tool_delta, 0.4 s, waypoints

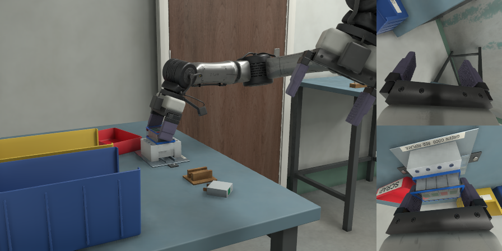R -84 286 1081, -34 92 -17, 44 0 -90, 82. L 209 118 613, -42 91 -3, 90 41 -15, 94. Base. Camera 360, 0 24 97, 100 1 0

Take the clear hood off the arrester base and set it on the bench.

R498500497500500500489
